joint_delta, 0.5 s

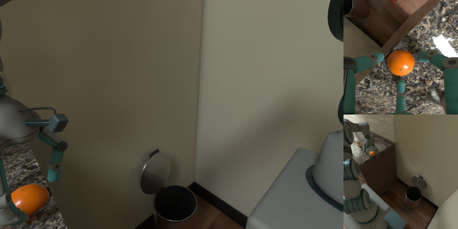R joints -55 30 13 70 0 68 -50, 448 489 937, 0 0 -100, -25 97 0, 85, tips 0 -53 179, 45 26 179, -45 26 179. Camera 75 467 1197, 67 -64 -39, -69 -72 -1

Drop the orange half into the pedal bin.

R500501504504500489500497t500505500i497498500m503498500
